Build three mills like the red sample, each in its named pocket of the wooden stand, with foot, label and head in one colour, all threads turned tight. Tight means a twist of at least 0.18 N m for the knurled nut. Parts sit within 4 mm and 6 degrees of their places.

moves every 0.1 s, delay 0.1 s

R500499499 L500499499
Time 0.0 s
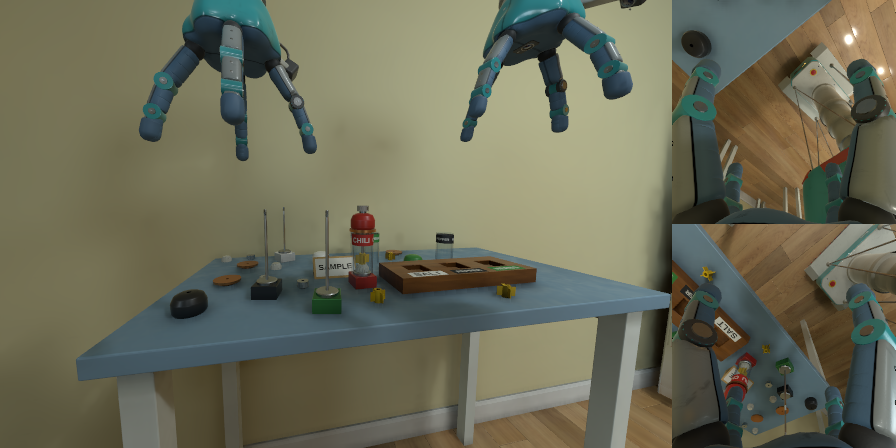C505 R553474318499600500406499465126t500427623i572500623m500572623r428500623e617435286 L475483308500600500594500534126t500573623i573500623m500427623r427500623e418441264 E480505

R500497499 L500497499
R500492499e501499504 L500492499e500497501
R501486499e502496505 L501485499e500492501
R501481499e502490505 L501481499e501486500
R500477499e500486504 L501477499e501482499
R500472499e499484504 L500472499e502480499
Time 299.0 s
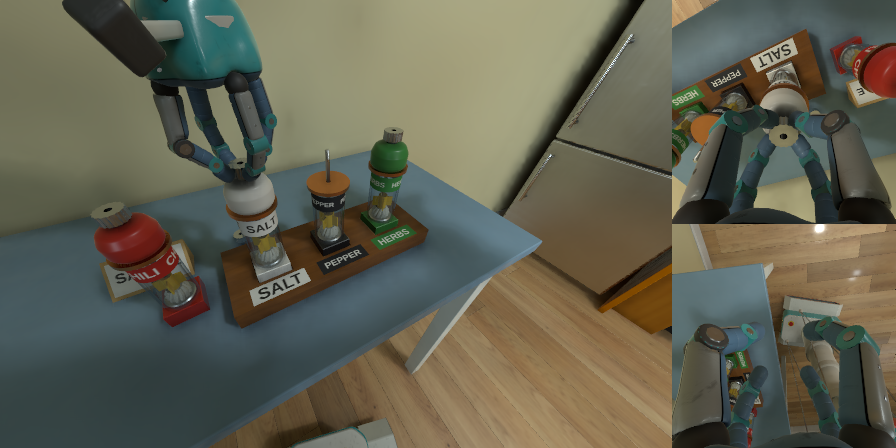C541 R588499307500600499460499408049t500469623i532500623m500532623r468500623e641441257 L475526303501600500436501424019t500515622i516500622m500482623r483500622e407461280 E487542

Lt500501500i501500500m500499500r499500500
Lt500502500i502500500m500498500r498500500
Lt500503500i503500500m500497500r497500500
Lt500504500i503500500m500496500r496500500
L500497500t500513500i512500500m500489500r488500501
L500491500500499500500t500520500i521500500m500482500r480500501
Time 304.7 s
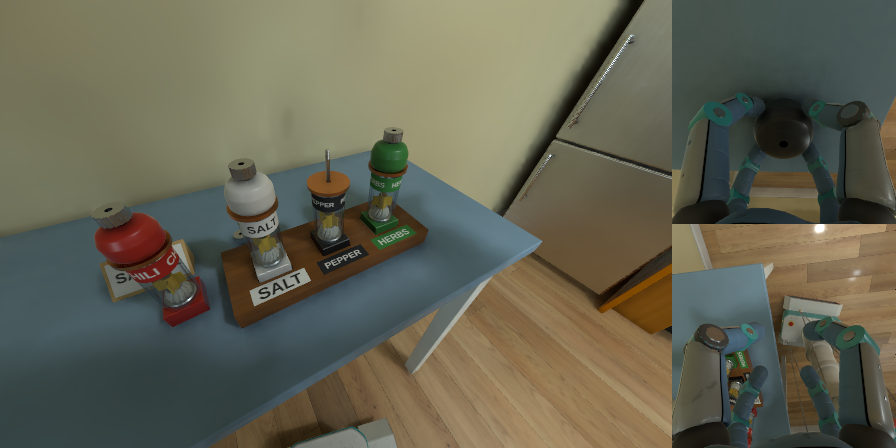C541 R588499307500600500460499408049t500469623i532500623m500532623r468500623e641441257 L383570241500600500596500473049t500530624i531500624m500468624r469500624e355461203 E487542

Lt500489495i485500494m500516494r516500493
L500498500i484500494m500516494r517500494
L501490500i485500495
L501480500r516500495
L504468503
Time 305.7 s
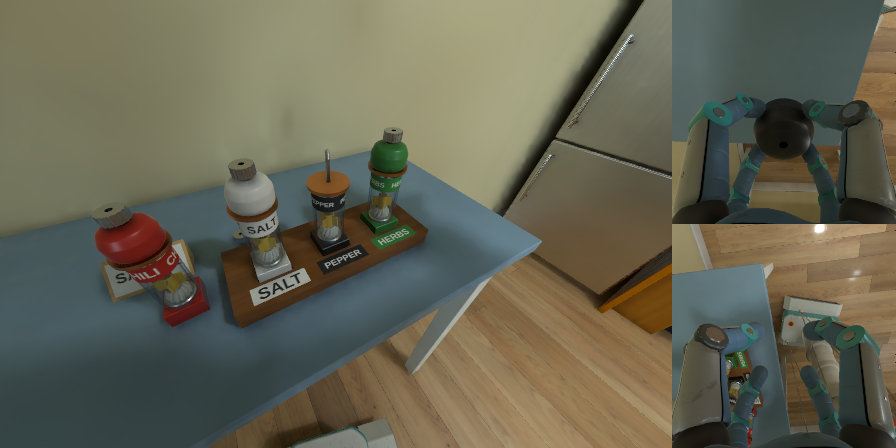C541 R588499307500600500460499408049t500469623i532500623m500532623r468500623e641441257 L391547249500600500596500473047t500530623i530500623m500469623r470500623e357451199 E487542

L532472533
L533475534e501505543
L535478535
L535480535
L536481534
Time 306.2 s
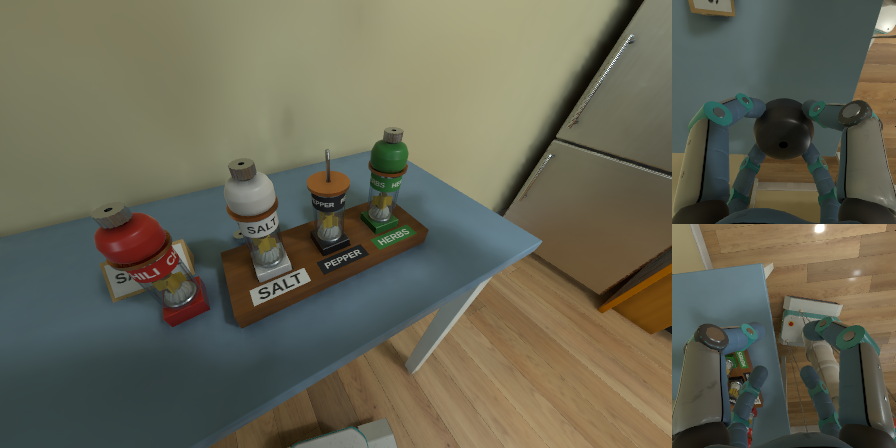C541 R588499307500600500460499408049t500469623i532500623m500532623r468500623e641441257 L408533267499600500596500473047t500530623i530500623m500469623r470500623e357454219 E487542

L537480533501499499500
L539480532
L540481531e525497548
L541481530
L541480528
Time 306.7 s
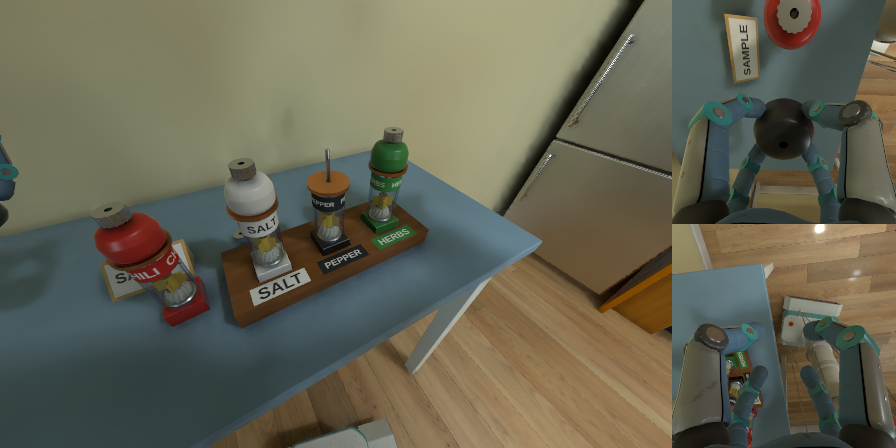C541 R588499307500600500460499408049t500469623i532500623m500532623r468500623e641441257 L429523284500600500596500474047t500530623i530500623m500469623r470500623e367455245 E487542

L542480526
L543481524
L545481523
L545481522
L545480520
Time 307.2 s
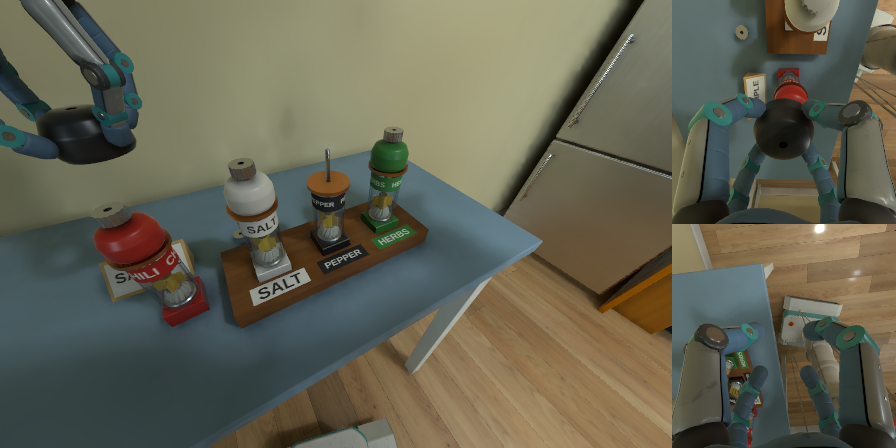C541 R588499307500600500460499408049t500469623i532500623m500532623r468500623e641441257 L453513298500600500596500473047t500530623i530500623m500469622r470500623e385453266 E487542

L546480518
L547482518
L548483518
L548485518e549491515
L548489517
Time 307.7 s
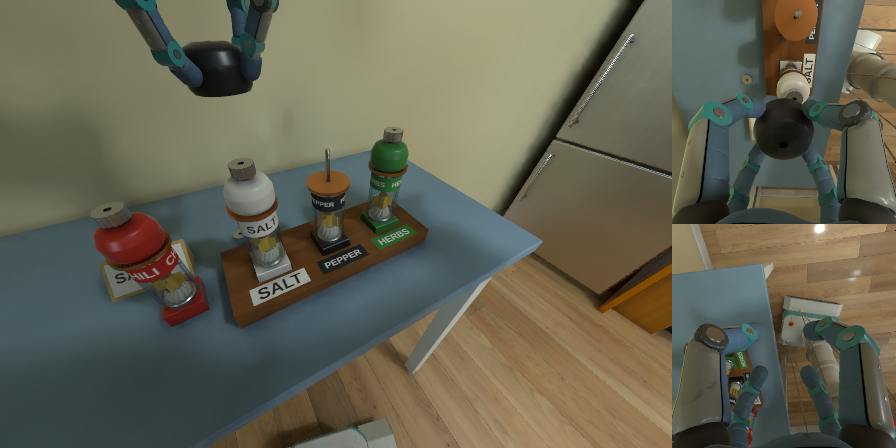C541 R588499307500600500460499408049t500469623i532500623m500532623r468500623e641441257 L475505307500600500596500474047t500530623i530500623m500469622r470500623e408449279 E487542

L545498516
L540506514
L526512510
L512514505
L503509501
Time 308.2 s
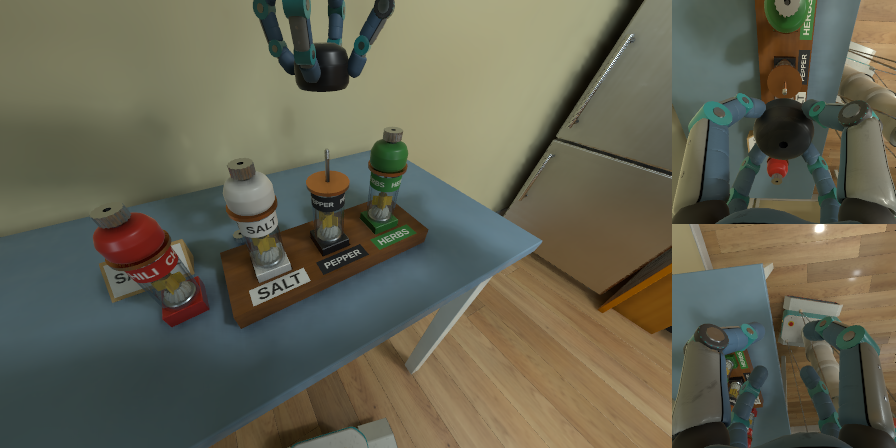C541 R588499307500600499460499408049t500469623i532500623m500532623r468500623e640441257 L497507316499600500596501473047t500530623i530500623m500469622r470500623e432450283 E487542

L500502499
hold
hold
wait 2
L500506498
L500514498
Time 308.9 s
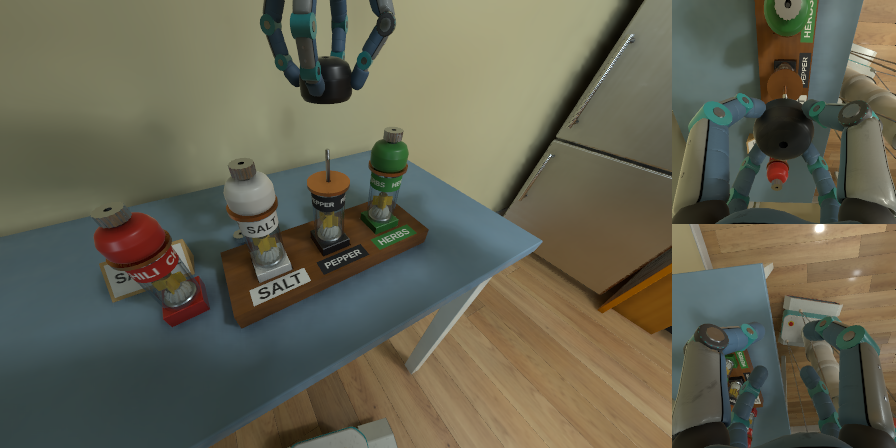C541 R588499307500600499460499408049t500469623i532500623m500532623r468500623e641441257 L498509316500600501596500474047t500530623i530500623m500469622r470500623e432451283 E487542

L500521498
L500523499
L500521499
L501516499
L500511499
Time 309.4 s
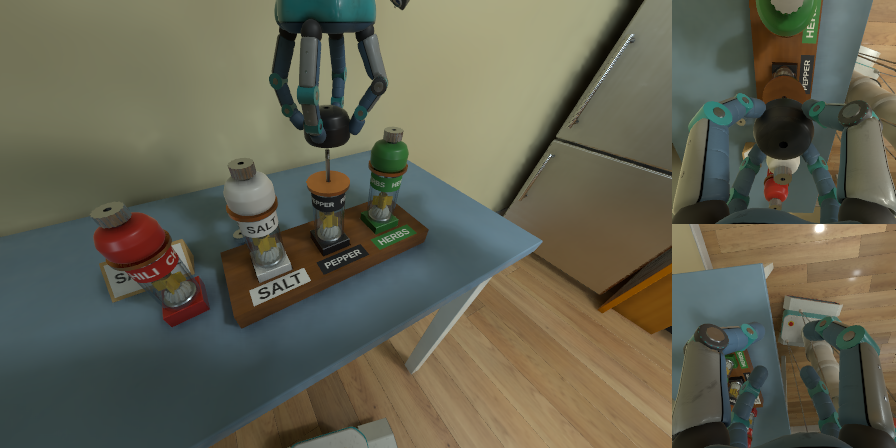C541 R588499307500600499460499408049t500469623i532500623m500532623r468500623e641441257 L498520315500600500596500473047t500530623i530500623m500469622r470500623e432457284 E487542

L500506499
L500502499
hold
hold
hold
L500504500
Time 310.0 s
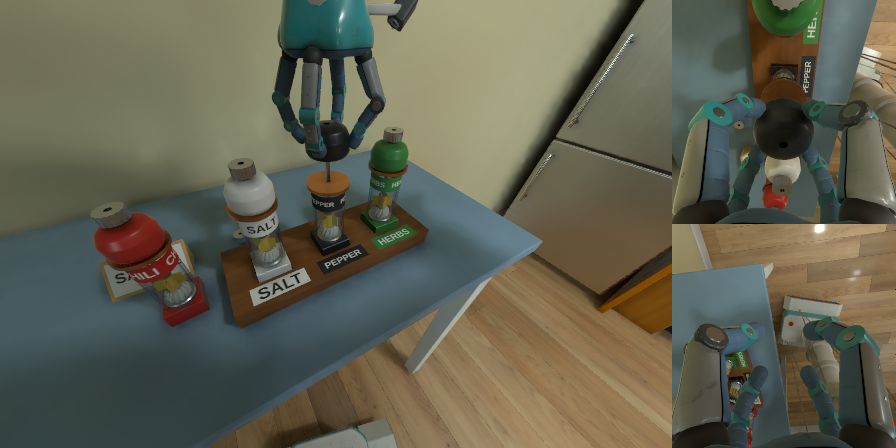C541 R588499307500600499460499408049t500469623i532500623m500532623r468500623e641441257 L498523315500600500596500473047t500530623i530500623m500469622r470500623e432459284 E487542

L500511500
L500517499
L500518499
L500514499
L500509499
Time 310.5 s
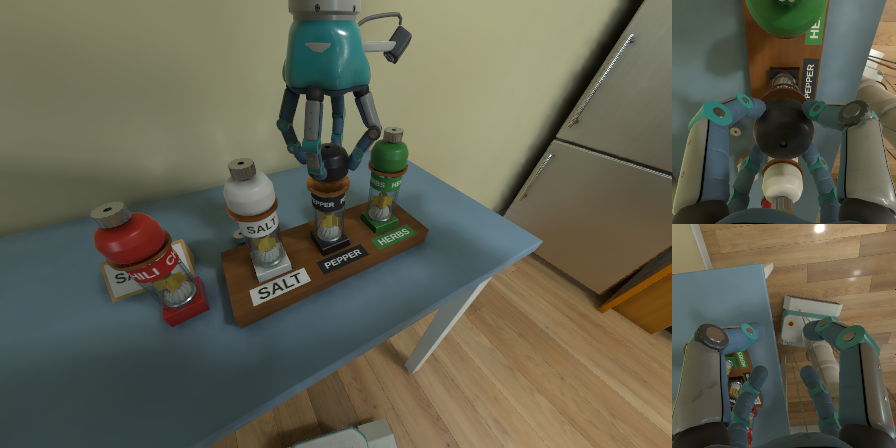C541 R588499307500600499460499408049t500469623i532500623m500532623r468500623e641441257 L498530315500600500596500473047t500530623i530500623m500469622r470500623e433463284 E487542

L500504499
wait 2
L501499499t500492498i489500497m500512497r511500497
L501499499499501500500t500497499i496500499m500504499r504500499
Lt500501500i501500500m500499500r499500500
L500498499500500500500t500502500i502500500m500498500r498500500
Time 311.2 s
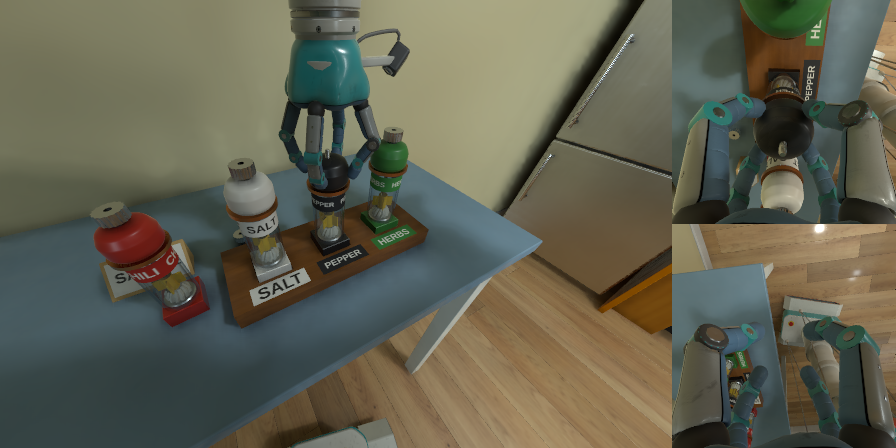C541 R588499307500600499460499408049t500469623i532500623m500532623r468500623e641441257 L498533315500600500596500473047t500530623i530500623m500469623r470500623e433465285 E487542

Lt500503500i503500500m500497500r497500500
L500497500t500504500i504500500m500496500r496500500
L500492500500499500500t500507500i507500500m500493500r493500500
L500484499500497500500t500506500
L500475499500492500500t500505500
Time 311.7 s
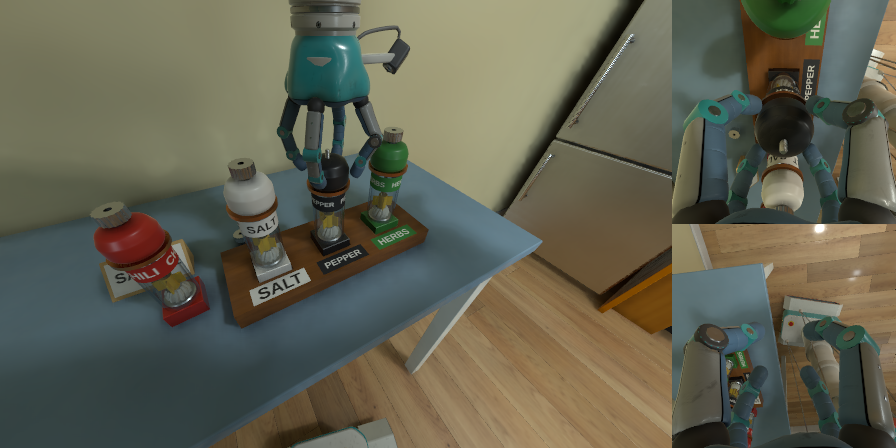C541 R588499307500600499460499408049t500469623i532500623m500531623r468500623e641441257 L498532315500600500596500474058t500535623i535500623m500464623r465500623e433464285 E487542

L500469500500487500500
L499464501500484500500
L497463502500482500500i501500500r499500500
L492467507500482500500
L487475514500482500500
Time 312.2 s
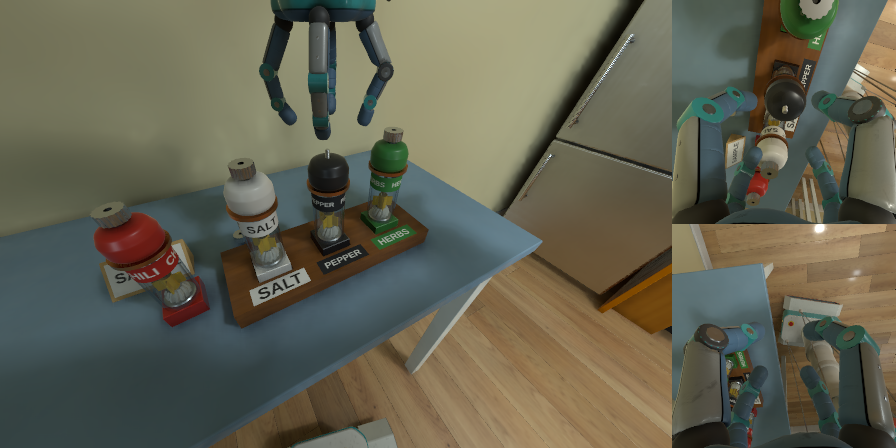C541 R588499307500600499460499408049t500469623i532500623m500532623r468500623e641441257 L497516316500600500600500497067t500540623i539500623m500460623r461500623e432455284 E487542

L482492519500482500500
L479509522500482500500
L478520521500482500500
L479524519500481500500
L478526514500481501500
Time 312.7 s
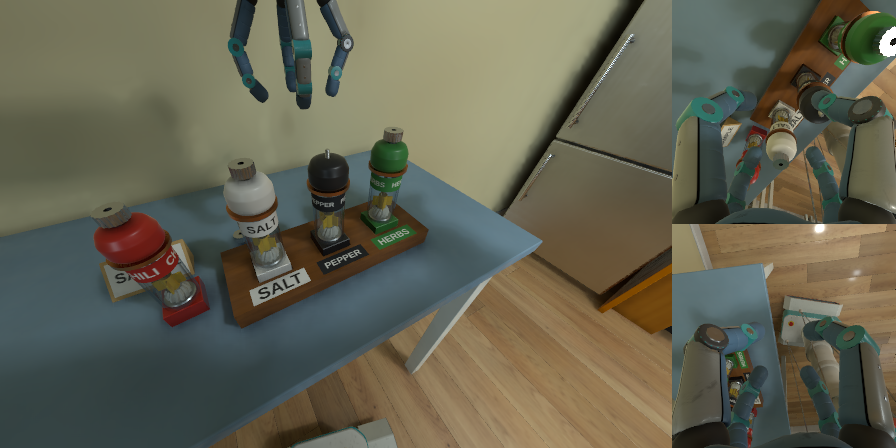C541 R588499307500600499460499408049t500469623i532500623m500532623r468500623e641441257 L489513325500600500596500528067t500540623i540500623m500460623r460500623e429455284 E487542

L477527510500482501500
L475527506500481500500
L473527501501481500500
L473526496501481500500
L474525493500481500500
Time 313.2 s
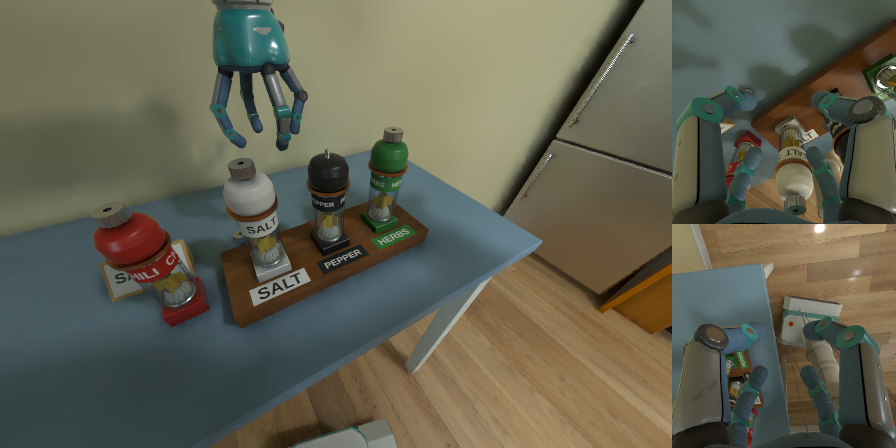C541 R588499307500600499460499408049t500469623i532500623m500532623r468500623e641441257 L475529331500600500578500562067t500540623i540500623m500460623r460500623e421463283 E487542

L474525491500482500500
L475527489500482500500
L478529490500481500500
L482530491500481500500
L486531493500482500500
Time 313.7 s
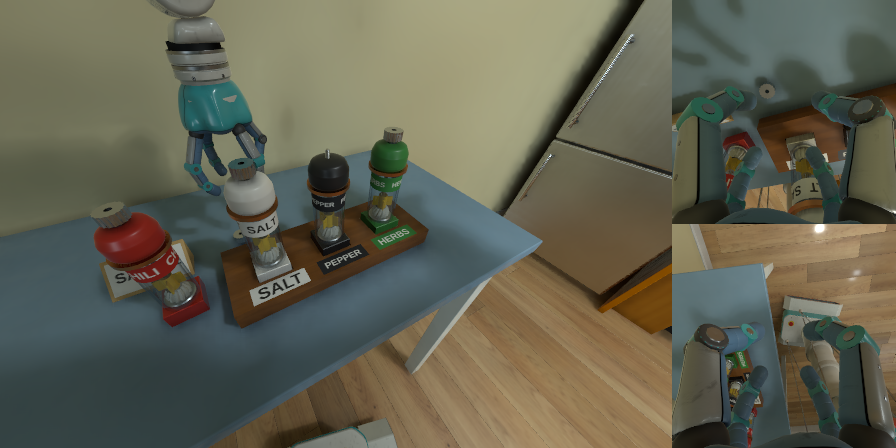C541 R588499307500600499460499408049t500469623i532500623m500532623r468500623e641441257 L461545327500600500552500585067t500540623i540500623m500460623r460500623e409469280 E487542

L490530495500484500500
L494524497500488501500
L498516498500492501500
L500507499500496500500
hold
